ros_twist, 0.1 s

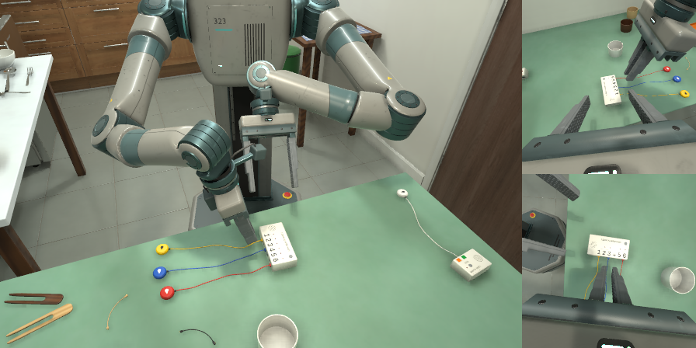R 672 9 845, -6 28 -96, 98 20 0, 13. L 567 69 896, 69 7 -72, 14 -99 4, 92. Camera 1178 11 1424, -78 4 -63, 5 100 0

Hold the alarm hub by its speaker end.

right_twist: {linear: {x: 0.000, y: -0.001, z: 0.000}, angular: {x: 0.00, y: 0.00, z: 0.00}}
right_gripper: {position: 0.013}
left_twist: {linear: {x: 0.023, y: -0.008, z: -0.092}, angular: {x: 0.02, y: 0.15, z: 0.09}}
left_gripper: {position: 0.092}
